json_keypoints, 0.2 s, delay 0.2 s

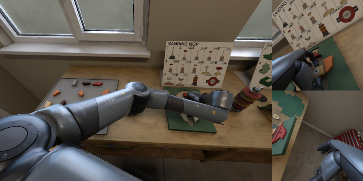R 489 -586 1182, -12 21 -97, -13 -97 -19, 96, tips 17 -13 122, 29 106 123, 6 107 125, -18 107 121. L 594 -144 799, 1 1 -100, -82 -57 -1, 16, tips 17 -24 108, 26 -67 110, 6 -45 64, -14 -42 57. Base. Head 22 48. Camera 123 29 1342, 62 25 -74, 37 -93 0
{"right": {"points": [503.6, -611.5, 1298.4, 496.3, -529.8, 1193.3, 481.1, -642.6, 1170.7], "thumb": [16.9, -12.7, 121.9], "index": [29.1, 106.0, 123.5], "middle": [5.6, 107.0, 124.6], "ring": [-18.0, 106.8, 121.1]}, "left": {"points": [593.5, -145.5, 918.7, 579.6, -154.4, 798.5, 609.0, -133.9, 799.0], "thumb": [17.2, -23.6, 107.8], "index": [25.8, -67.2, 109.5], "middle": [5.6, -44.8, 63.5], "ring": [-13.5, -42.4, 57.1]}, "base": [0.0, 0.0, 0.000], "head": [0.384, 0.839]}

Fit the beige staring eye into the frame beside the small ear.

{"right": {"points": [503.7, -611.4, 1298.7, 496.4, -529.8, 1193.6, 481.2, -642.6, 1171.0], "thumb": [16.8, -12.7, 121.9]}, "left": {"points": [594.2, -146.4, 916.9, 586.5, -151.0, 796.8, 603.6, -139.0, 797.1], "thumb": [18.0, -26.1, 106.7], "index": [24.8, -60.9, 107.1], "middle": [5.6, -44.8, 63.4], "ring": [-13.4, -42.5, 57.1]}, "base": [0.0, 0.1, 0.000], "head": [0.382, 0.839]}
